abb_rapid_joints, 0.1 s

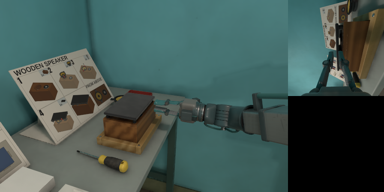R joints 46 69 65 42 109 -49 -28, 648 -377 125, 100 0 -1, -1 0 -100, 15. Torso joints 620. Base. Camera 438 286 466, 34 -85 -40, -93 -37 -1
MoveAbsJ [45.6,68.9,64.9,42.2,108.9,-49.3,-27.9], vmax, fine, tool0;
g_MoveTo 14.5;
Set_torso [620.2];
Set_base [0.0,0.0,0.0];

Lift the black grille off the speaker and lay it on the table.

MoveAbsJ [44.1,69.1,73.5,51.1,109.7,-48.3,-28.5], vmax, fine, tool0;
Set_base [0.1,0.2,0.0];
